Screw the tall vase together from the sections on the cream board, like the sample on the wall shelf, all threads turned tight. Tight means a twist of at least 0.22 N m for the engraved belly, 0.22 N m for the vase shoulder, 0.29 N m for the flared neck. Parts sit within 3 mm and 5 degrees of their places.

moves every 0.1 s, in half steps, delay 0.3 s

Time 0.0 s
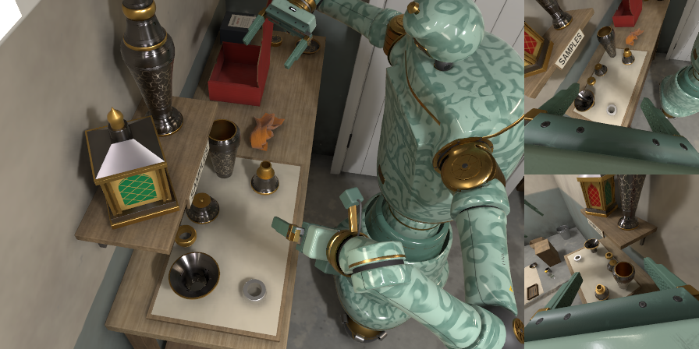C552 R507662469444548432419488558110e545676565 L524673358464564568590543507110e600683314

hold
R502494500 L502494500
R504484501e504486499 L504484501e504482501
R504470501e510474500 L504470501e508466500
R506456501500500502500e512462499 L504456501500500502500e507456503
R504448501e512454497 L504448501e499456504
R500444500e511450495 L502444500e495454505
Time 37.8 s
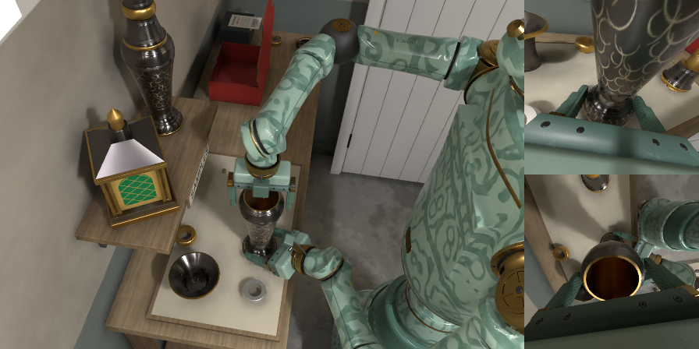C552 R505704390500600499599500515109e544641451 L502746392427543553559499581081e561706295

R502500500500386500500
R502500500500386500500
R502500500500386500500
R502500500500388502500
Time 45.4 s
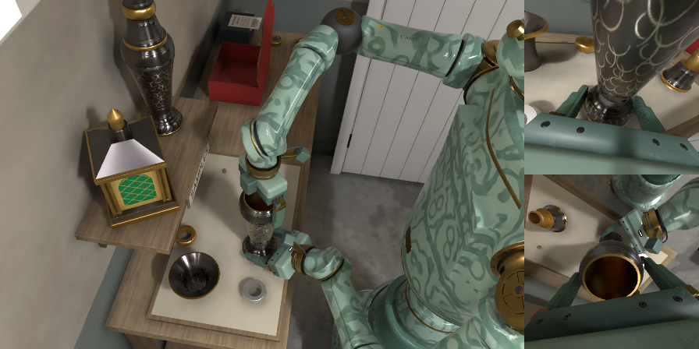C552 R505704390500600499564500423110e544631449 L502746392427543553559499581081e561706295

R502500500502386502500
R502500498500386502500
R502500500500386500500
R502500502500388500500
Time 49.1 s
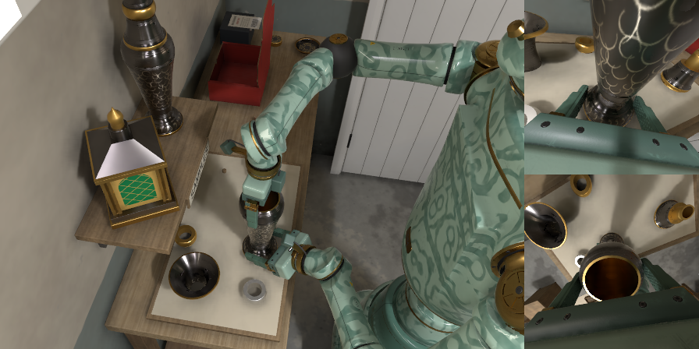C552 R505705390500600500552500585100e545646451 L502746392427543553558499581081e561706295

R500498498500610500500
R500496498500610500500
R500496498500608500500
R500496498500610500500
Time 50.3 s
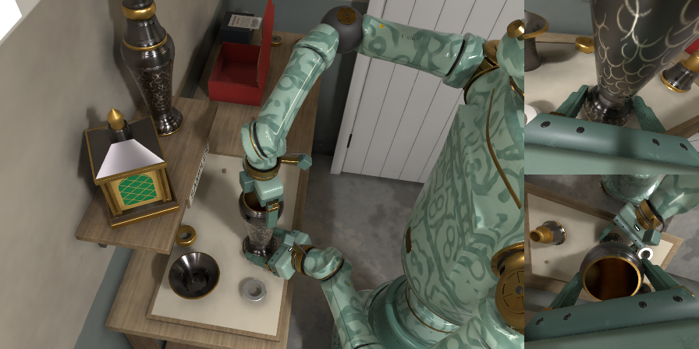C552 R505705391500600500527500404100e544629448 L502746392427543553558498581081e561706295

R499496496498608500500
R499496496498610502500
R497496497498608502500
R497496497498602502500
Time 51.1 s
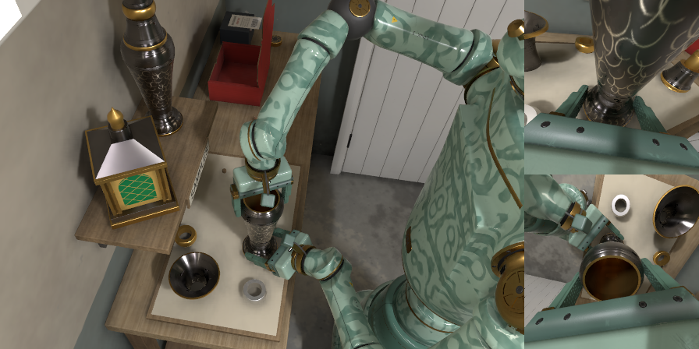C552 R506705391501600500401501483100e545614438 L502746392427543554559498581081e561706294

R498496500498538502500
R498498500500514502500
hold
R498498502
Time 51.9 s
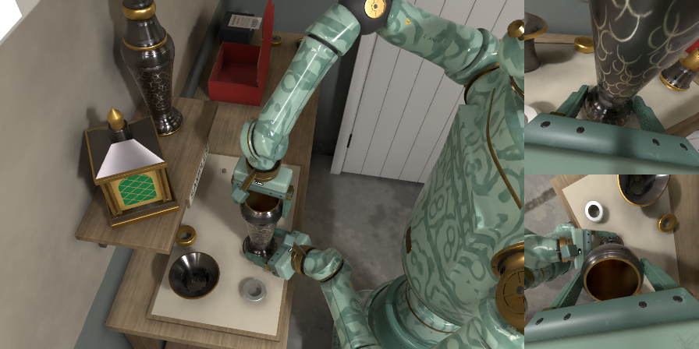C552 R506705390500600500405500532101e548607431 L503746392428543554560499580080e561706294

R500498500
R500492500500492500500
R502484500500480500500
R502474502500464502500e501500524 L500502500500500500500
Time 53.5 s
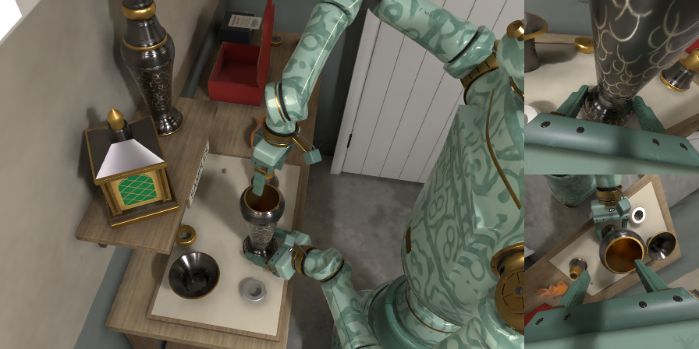C552 R509690399487599495458490410080e553611459 L503746392428543554560499580080e561706294

R512514544523402519500
R509520541525404521500
R509526539529404520500
R507530539531404520500
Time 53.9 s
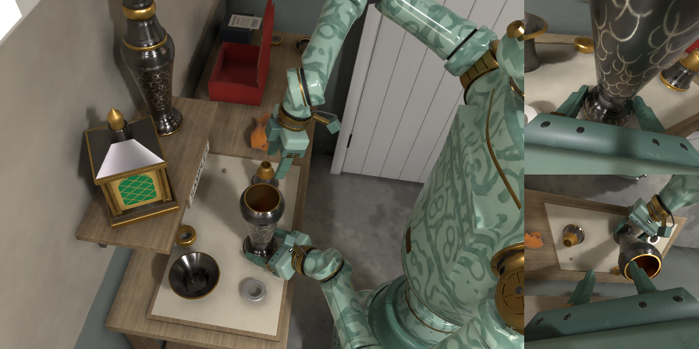C552 R514691410476597493538502407060e561619477 L503746392428543554560499580080e561706294

R504534538533406521500
R504538538537408520500e525530527
R504538536540410522500
R504540536544410521500
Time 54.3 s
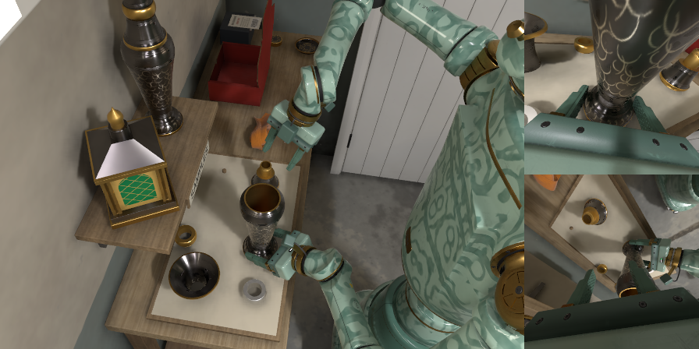C552 R515696418467594492586527457060e567628485 L503746392428543554560499580080e561706294

R504542538546410520500
R504540536547414518500
R504542538551414517500
R504542538555414518500e520512514
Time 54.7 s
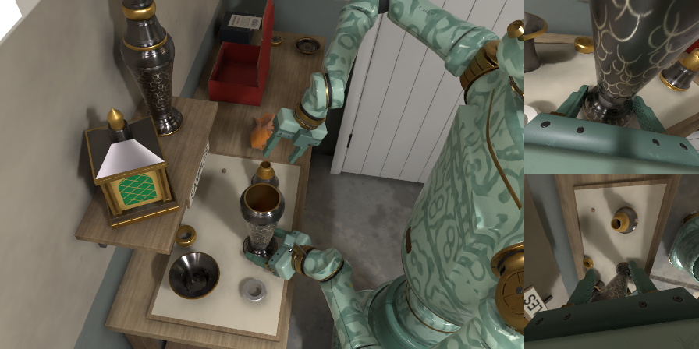C552 R516704425458591494589542519060e571633490 L503746392428543554560499580080e561706294

R504542538555418516500
R504536534553428515500
R502532528546440512500e514518509
R502522520535456509500e514520509
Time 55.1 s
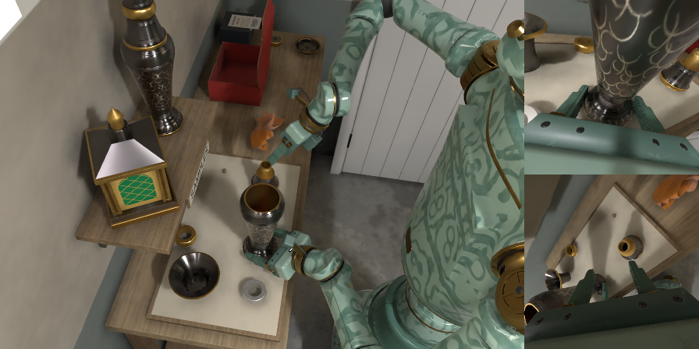C552 R517714434448585497543530585060e577637494 L503746392428543554560499580080e561706294

R503516514521472503500e512518506
R502508508511486502500e504508501
R498500502504496501500
R500498500
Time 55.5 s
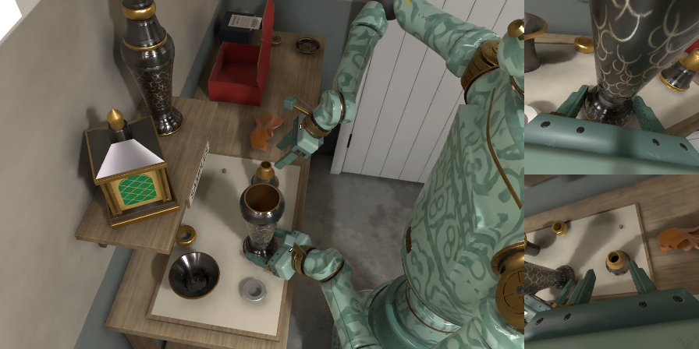C552 R517719439442582499507506600060e579640495 L503746392428543554560499580080e561706294

hold
hold
hold
R496506499
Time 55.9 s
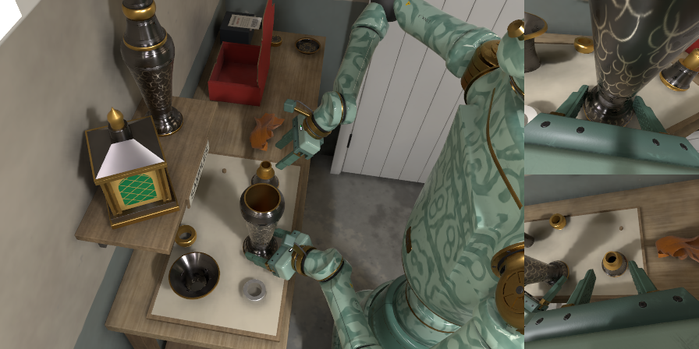C552 R517720440442581500501501600060e580641495 L503746392428543554560499580080e561706294

R492512500
R485522499
R478530501
R473536500
R471538498
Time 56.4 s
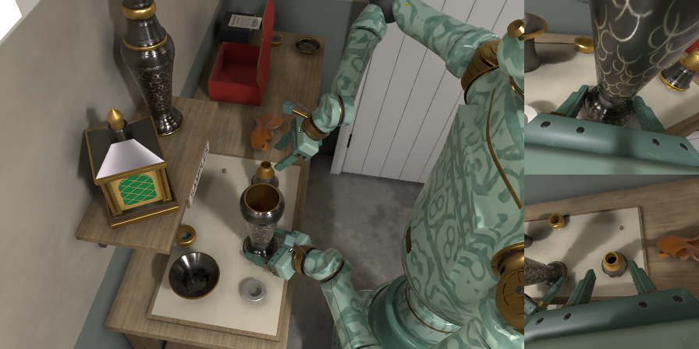C552 R515723440442581500501501600060e578642494 L503746392428543554560499580080e561706294

R475534499
R482528500
R488516501
R494510501
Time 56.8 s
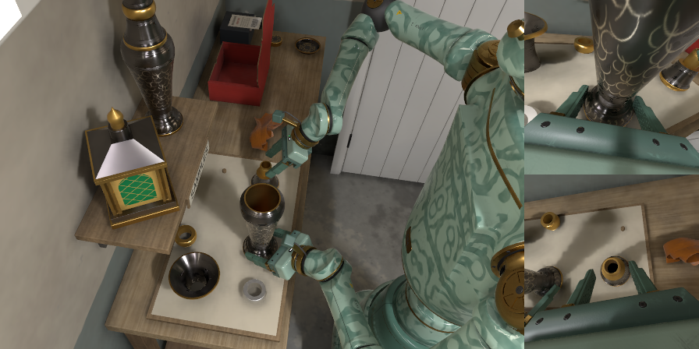C552 R510731439442581500501501600060e574647491 L503746392428543554560499580080e561706294

hold
R498500500
hold
R500498500500500500460
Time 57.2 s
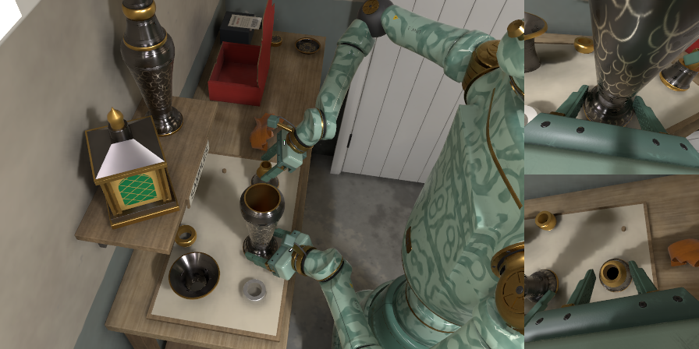C552 R508734439442581500501501600060e572648490 L503746392428543554560499580080e561706294

R500500500500500500460
R500500500500500500461
hold
hold
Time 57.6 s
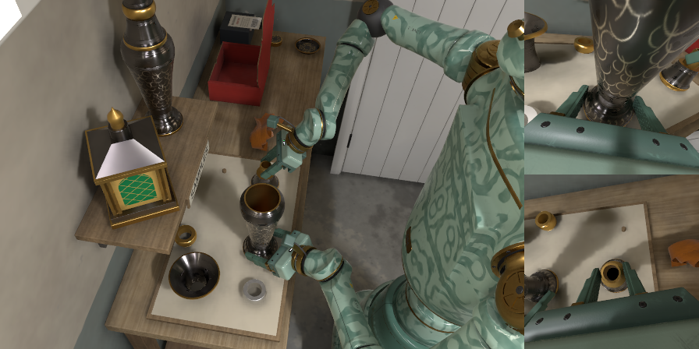C552 R508734440442581500501501600031e572648490 L503746392428543554560499580080e561706294

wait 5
R500496500
R500490500
R502474498
R503458493500498500500
R507434484
R511414475500496500500
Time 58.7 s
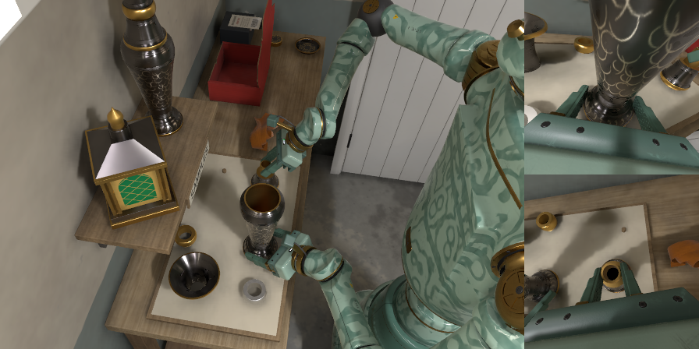C552 R508732439442581500501501600031e572648490 L503746392428543554560499580080e561706294

R516398462500494500500
R520388452500494500500
R520384444500494500500e491428486
R521388440500494500500e487424480 Le500498502
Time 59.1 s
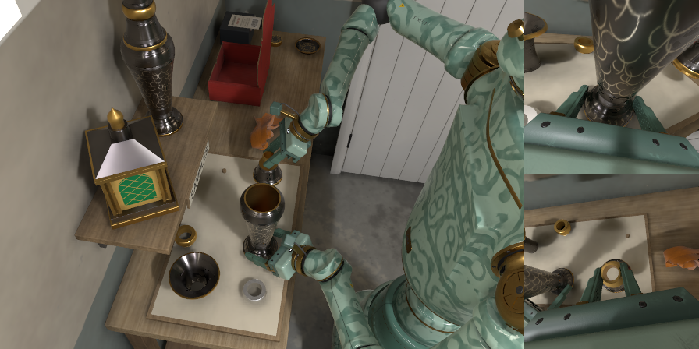C552 R510715434442581498498501600031e574637492 L503746392428543554560499580080e561706294

R520392432500494500500e480422468
R516396427500494500500e479420462
R510412428500494500500
R508428435500494500500
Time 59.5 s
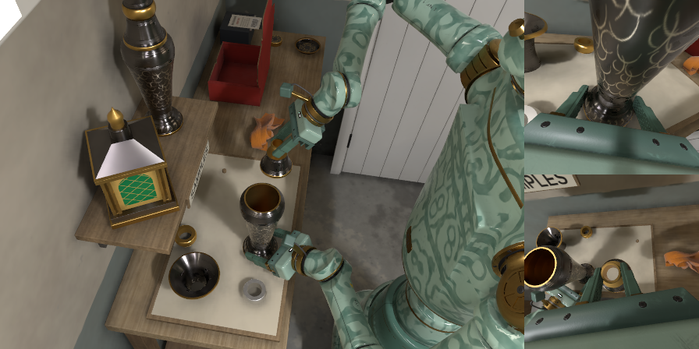C552 R514694424442581496494501600031e573626490 L503746392428543554560499580080e561706294

R503450448
R498470464498498500500
R498486482
hold
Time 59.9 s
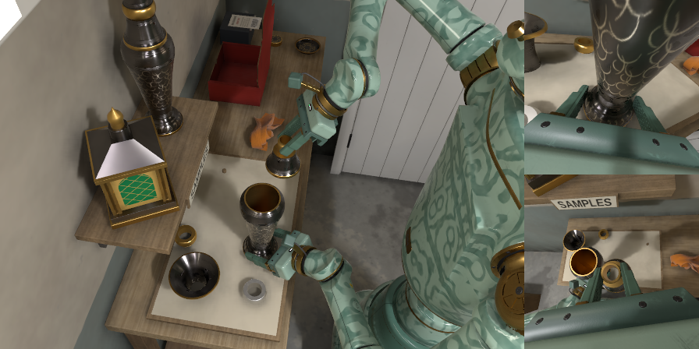C552 R516676409443582494490500600031e567609478 L503746392428543554560499580080e561706294

hold
R500500500
hold
hold
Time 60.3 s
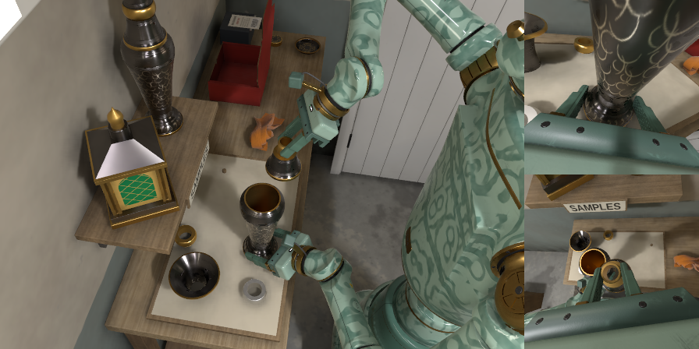C552 R516674407442581493490501599031e566608477 L503746392428543554560499580080e561706294

hold
R497498495
R493500489
R487500478
R479500470
R473500463
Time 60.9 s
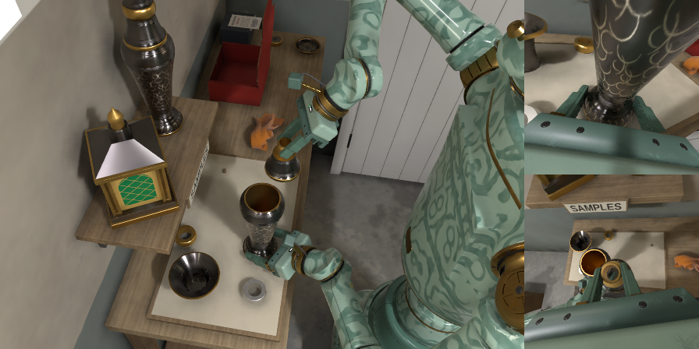C552 R515675406442582493490501599031e566608476 L503746392428543554560499580080e561706294

R472500459
R472502457
R473502461
R478504468
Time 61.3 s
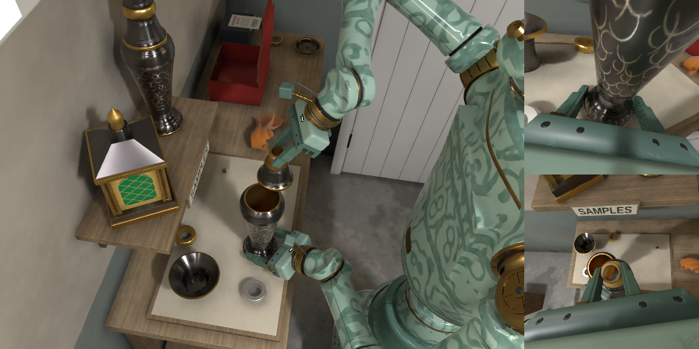C552 R510675398443582494490501599031e559608468 L503746392428543554560499580080e561706294

R485508477
R493512487
R497512497
R500512500
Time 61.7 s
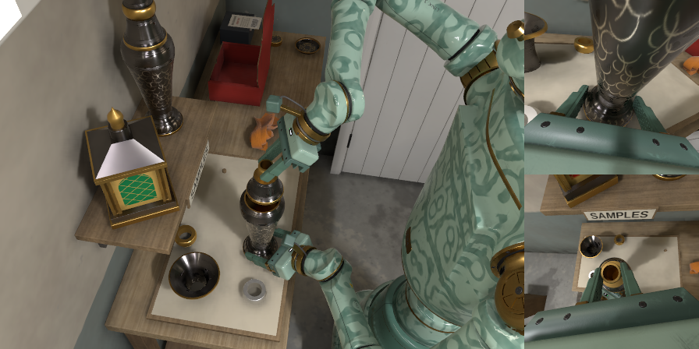C552 R505677391442582494490501599031e555609461 L503746392428543554560499580080e561706294

R500510500
R502508500
R500504500
hold
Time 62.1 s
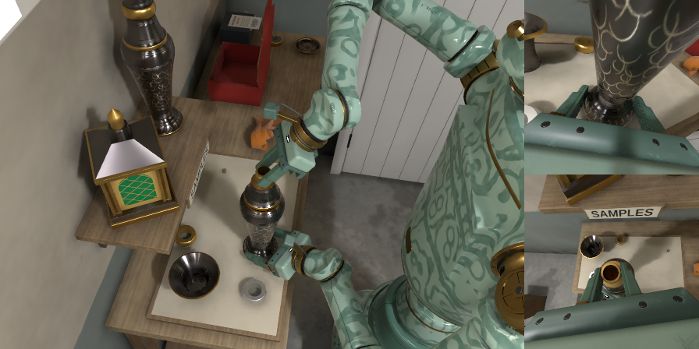C552 R504679390442581493490501599031e554610460 L503746392428543554560499580080e561706294

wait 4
R500506502500500500527
hold
R500502500
hold
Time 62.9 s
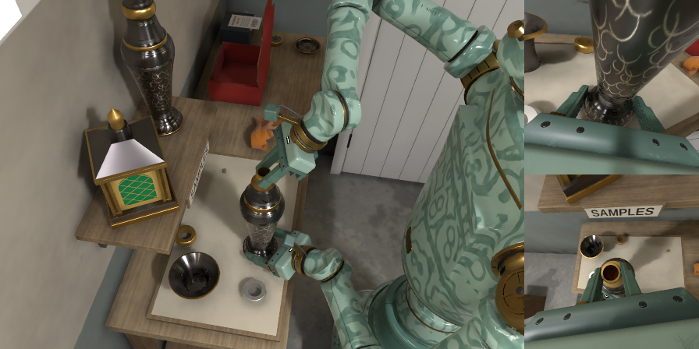C552 R505679390442581494490500599033e553611460 L503746392428543554560499580080e561706294

R502496500500498500500
R502492500503496497500
R504488501508490490506
R506486501513484483500
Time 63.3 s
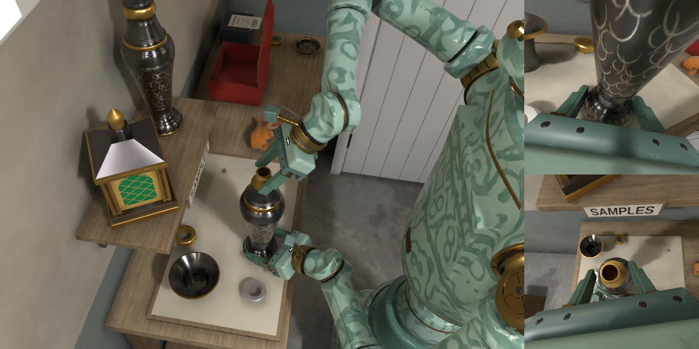C552 R505680390442581493489500599058e553611460 L503746392428543554560499580080e561706294

R504490501517474474507
R502496502523462464500
R502502502524454460503
R502504500521450456500
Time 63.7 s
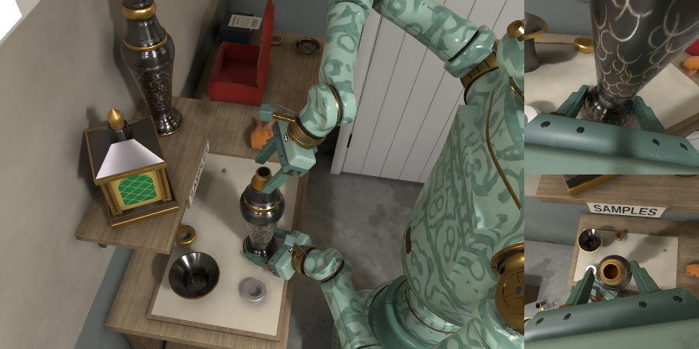C552 R505678391450587495480495598071e554609460 L503746392428543554560499580080e561706294

R502506500515452458500
R502504498510456461500
R504502499508464470500
R502502500504476481500
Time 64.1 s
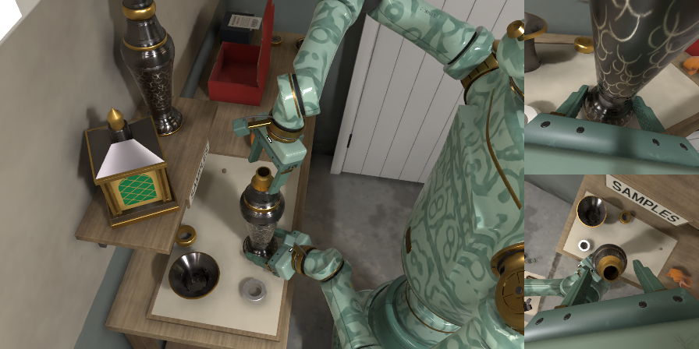C552 R505678391483599498443492582074e550613454 L503746392428543554560499580080e561706294

R502500500502486489500
hold
hold
hold
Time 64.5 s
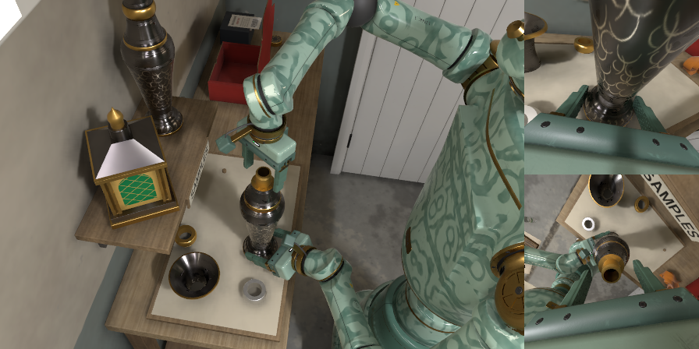C552 R506679390500600499428500569074e547616450 L503746392428543554560499580080e561706294

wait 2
R500502502500492500500
R500502500500482500500
R500504500500468500500
R500506500500454500500
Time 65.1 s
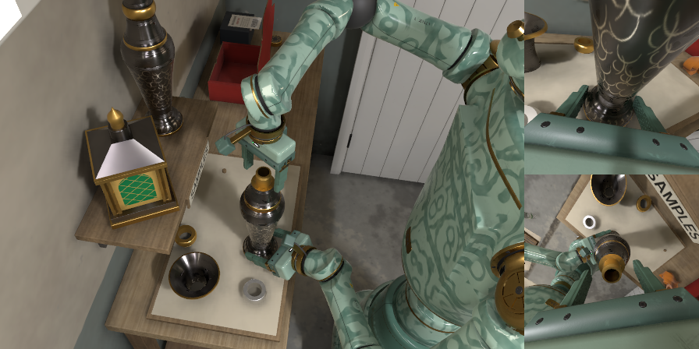C552 R506679390500600500427500569074e547616450 L503746392428543554560499580080e561706294

R500510500500444500500
R500512500500438500500e491546504
R500518500500444500500e491558506
R500522500500458500500e493564506
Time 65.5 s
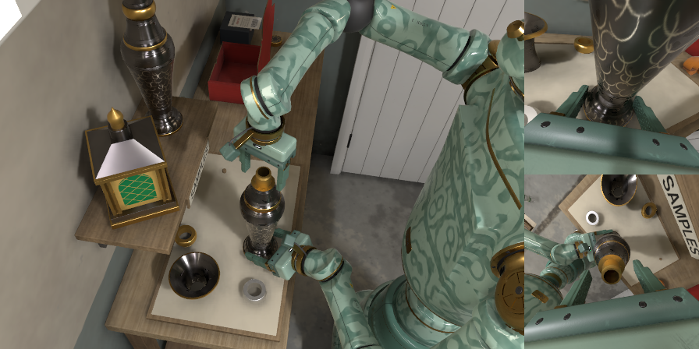C552 R506680391500600500411501547074e546621450 L503746392428543554560499580080e561706294

R500524500500474500500e494552499
R500524500500486500500e498540502
R500518500e498526498
R500512500500498502475
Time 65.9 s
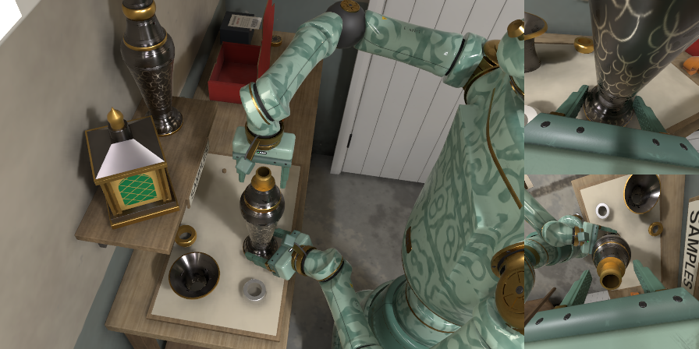C552 R506683390501600500401501514074e545630451 L503746392428543554560499580080e561706294

R500506500
R502502500500500500500
hold
hold
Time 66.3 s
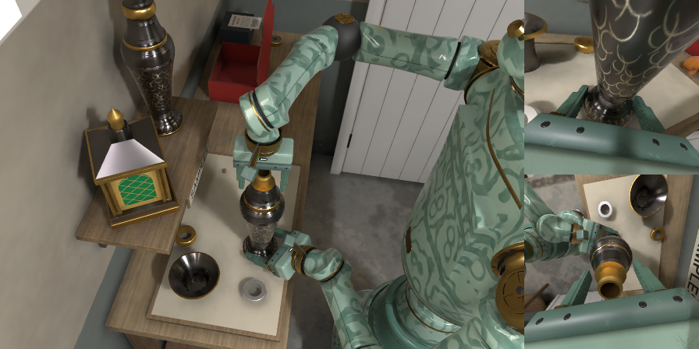C552 R506687390500600500400500507058e544637451 L503746392428543554560499580080e561706294

hold
R498502502500524500500
R498502502500550500500
R498502502500578500500
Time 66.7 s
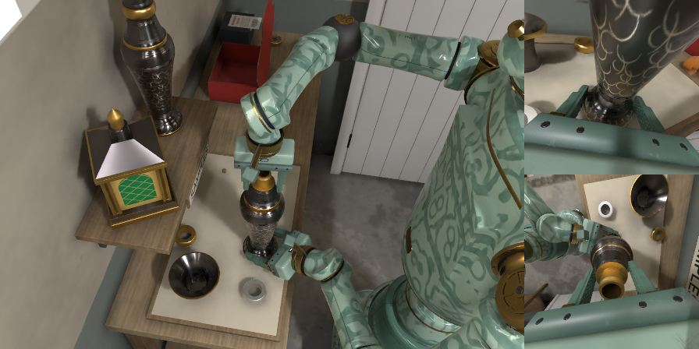C552 R506687390500600500400500507058e544637451 L503746392428543554560499580080e561706294

R498502500500600500500
R498500500500612500500
R498500500500614498500e502454491
R498500500500614498500
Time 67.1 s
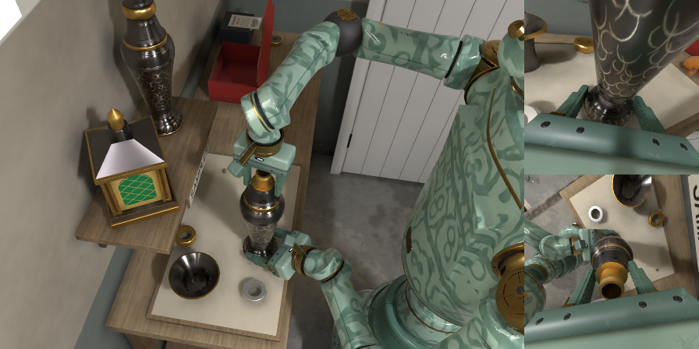C552 R506687390500600499417500555058e545632452 L503746392428543554560499580080e561706294

R500500500500610500500
R500500500500610500500
R500500498500610500500
R500500498500612500500
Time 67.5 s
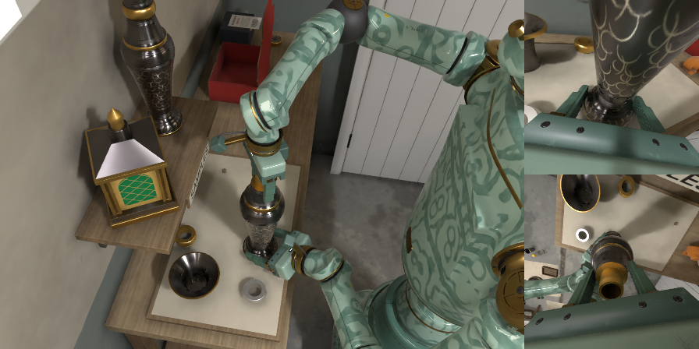C552 R506687390501600499475501597058e545625451 L503746392428543554560499580080e561706294

R500500498500612500500e506460482
R500500498500612498500
R500500498500612498500e509456475
R498500498500612500500
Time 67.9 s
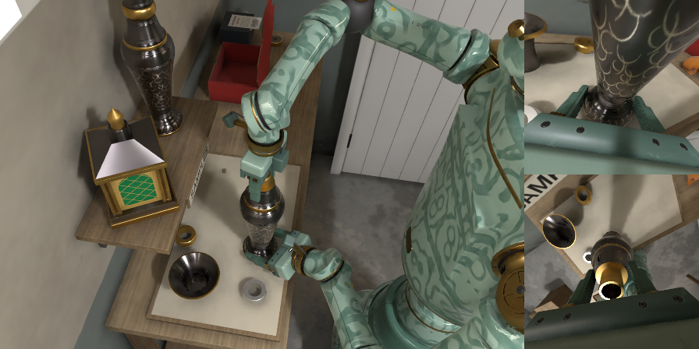C552 R506687391500600500562500579058e547616448 L503746392428543554560499580080e561706294

R498500498500610500500e506480488
R498500498500610500500e501496496
R500500498500610500500e500500498
R500500498498610500500e498504502
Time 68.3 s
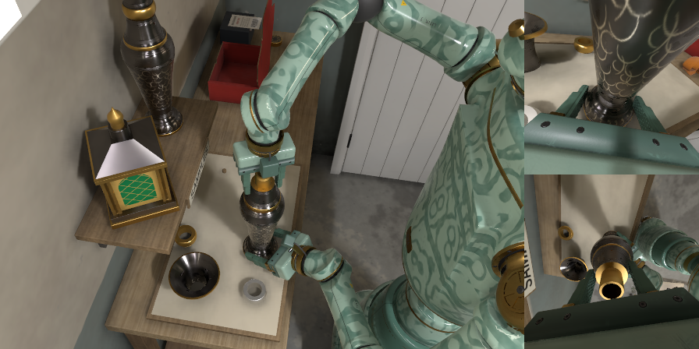C552 R506687391500600500600500509058e548609444 L503746392428543555560499580080e561706294

R500500498498612500500e500500502
R498500498498612498500e498504500
R500502498500610498500e498506502
R500502498500610500500e498504500
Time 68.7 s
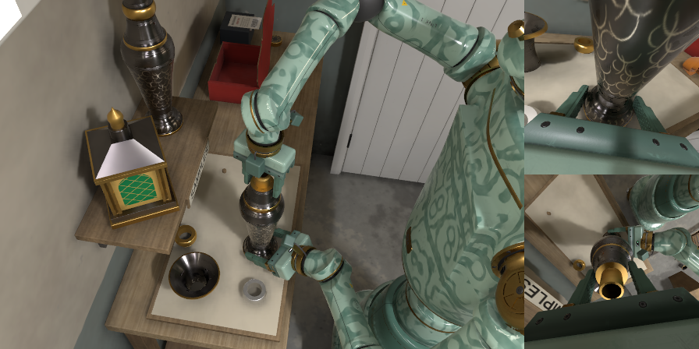C552 R506687391500600500581500441058e548609444 L503746392428543555560498580080e561706294

R500502498498612500500e500500502
R498502498498612500500e500500500
R498502498498612500500e500500500
R498502498500610500500e500500498
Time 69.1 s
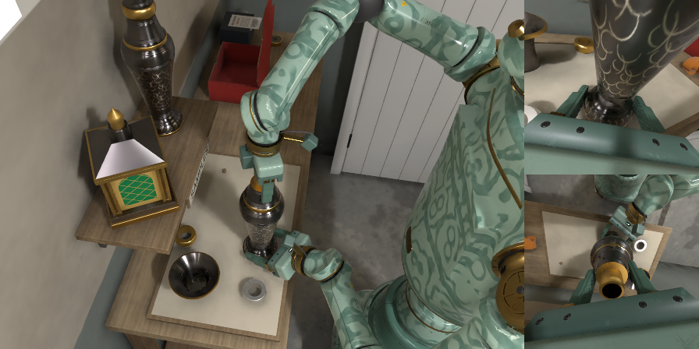C552 R506687391500600500503500400058e548609444 L503746392428543555560499580080e561706294

R498502498498610500500e500500500
R498502498498612500500
R500502498498612500500
R500502498500612500500
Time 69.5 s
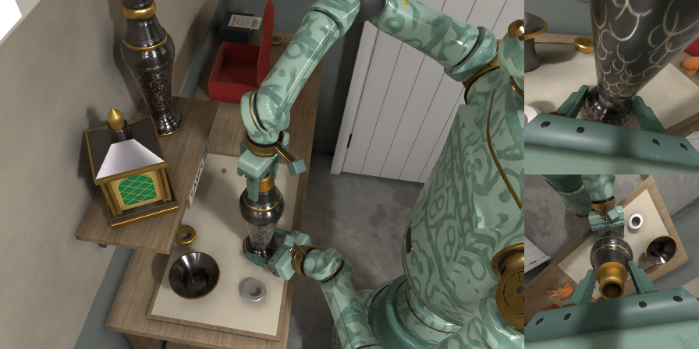C552 R506688391500600500436501423058e548608443 L503746392428543555560499580080e561706294

R498502498500606500500
R498502498500588500500
R500502498500564500500e515466458
R500502498500536500500
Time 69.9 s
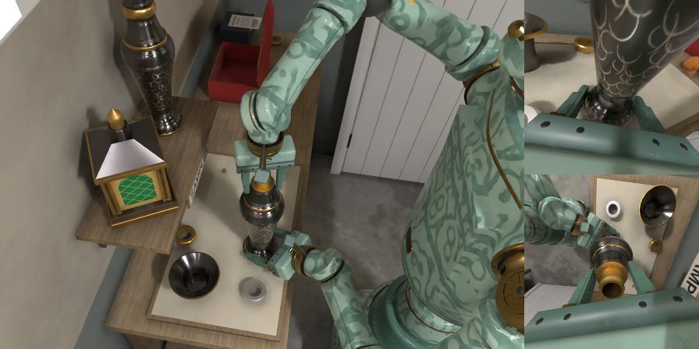C552 R506688391500600500400500503058e551602438 L503746392428543555560499580080e561706294

hold
hold
R500502498498500500516
hold
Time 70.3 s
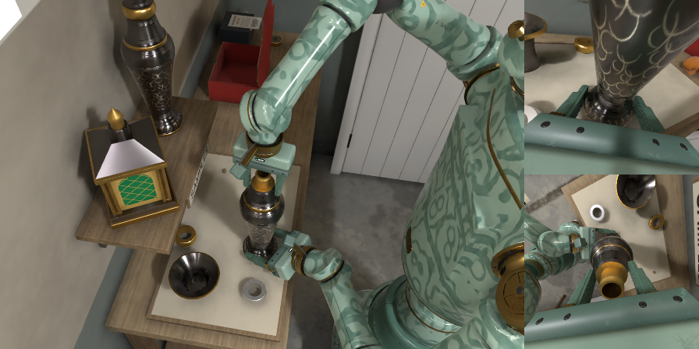C552 R506688391501600500406500533058e553597433 L503746392428543555560499580080e561706294

R500500498500498500500
R500498500e503494493
R500498500500492500500e500500498
R500500500500464500500e491518525
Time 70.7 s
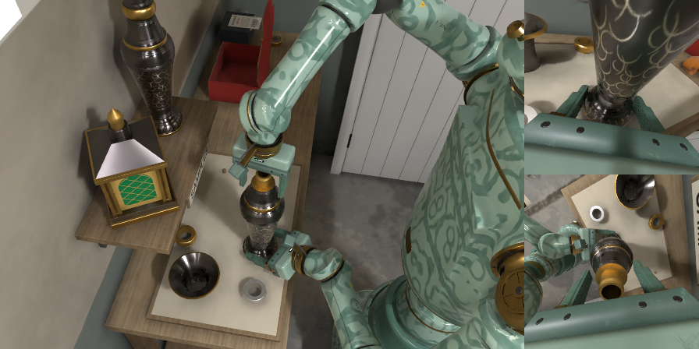C552 R505688390501600500406501534074e553597433 L503746392428543554560499580080e561706294

R500502502500430500500
R500500502500404500500e480548550
R502500502500392502500
R500500502500388502500
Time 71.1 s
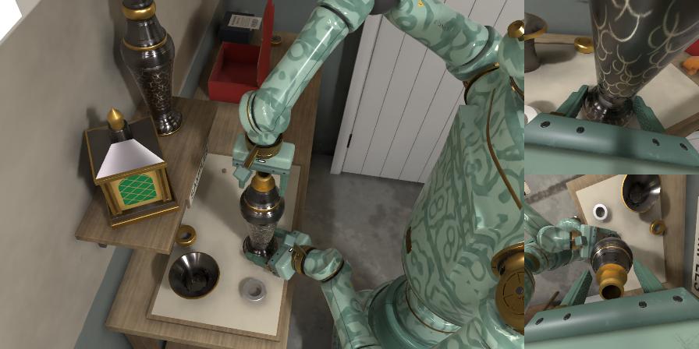C552 R505688390501600500400501508074e551600436 L503746392428543554560499580080e561706294

R500500502500386500500
R500500500500386500500
R500500500500386500500
R500500500500386500500
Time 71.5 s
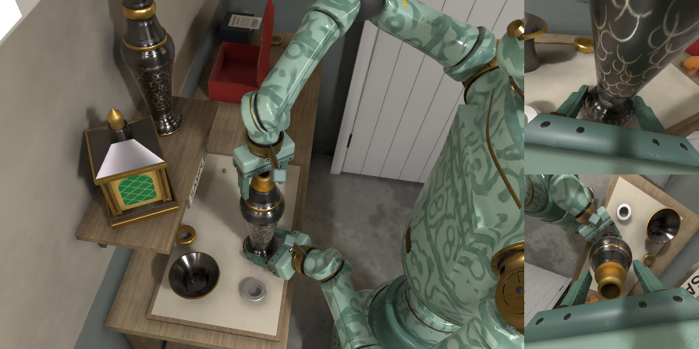C552 R506688390500600500426500433074e548610445 L503746392428543554560499580080e561706294

R500502500500388500500
R502502502500388502500
R502500502500386502500
R500500500500386500500
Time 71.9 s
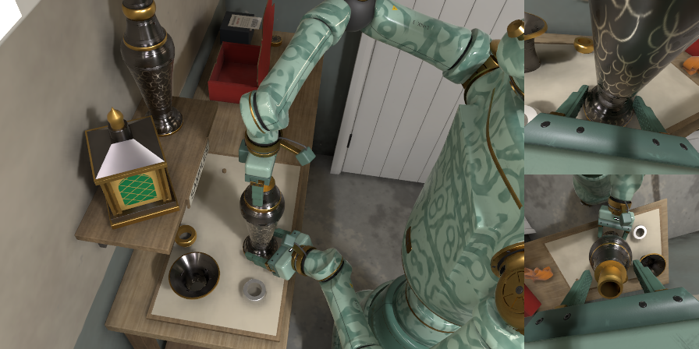C552 R505688390501600499499499400074e546619449 L503746392428543554560499580080e561706294

R500500500502386500500
R500502500500386500500
R502500500500386500500
R502500500500386500500
